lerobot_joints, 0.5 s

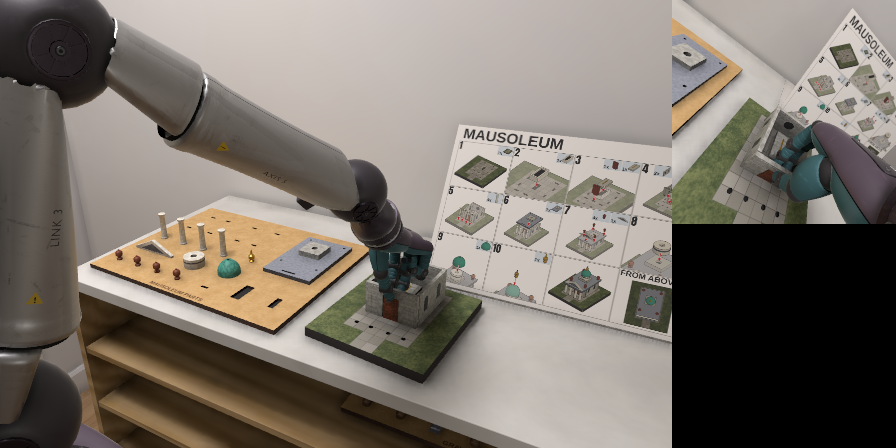R joints 34 16 9 106 26 23 -42, 535 -180 69, 5 -2 -100, 99 -11 5, 1, tips 15 38 124, 24 53 126, 7 54 125, -10 43 56, -22 41 51. Torso joints 520. Base. Camera -121 -458 486, 79 46 -40, 50 -86 0
{"j1.pos": 34.5, "j2.pos": 15.6, "j3.pos": 8.8, "j4.pos": 105.9, "j5.pos": 26.4, "j6.pos": 22.7, "j7.pos": -42.1, "grip.pos": 1, "thumb_x.pos": 15.2, "thumb_y.pos": 37.6, "thumb_z.pos": 123.9, "index_x.pos": 23.6, "index_y.pos": 52.8, "index_z.pos": 125.6, "middle_x.pos": 6.8, "middle_y.pos": 53.7, "middle_z.pos": 125.2, "ring_x.pos": -10.0, "ring_y.pos": 42.7, "ring_z.pos": 56.2, "little_x.pos": -21.8, "little_y.pos": 41.5, "little_z.pos": 50.8, "t1.pos": 520.4, "forward.pos": 0.0, "left.pos": 0.0, "turn_left.pos": 0.0}

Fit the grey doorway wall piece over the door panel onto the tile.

{"j1.pos": 34.5, "j2.pos": 15.6, "j3.pos": 8.8, "j4.pos": 106.0, "j5.pos": 26.5, "j6.pos": 22.6, "j7.pos": -42.1, "grip.pos": 23, "thumb_x.pos": 14.8, "thumb_y.pos": 25.3, "thumb_z.pos": 124.2, "index_x.pos": 23.5, "index_y.pos": 66.5, "index_z.pos": 125.8, "middle_x.pos": 6.8, "middle_y.pos": 66.4, "middle_z.pos": 125.3, "ring_x.pos": -10.0, "ring_y.pos": 41.7, "ring_z.pos": 58.2, "little_x.pos": -21.8, "little_y.pos": 40.5, "little_z.pos": 54.8, "t1.pos": 520.3, "forward.pos": 0.0, "left.pos": 0.1, "turn_left.pos": 0.0}
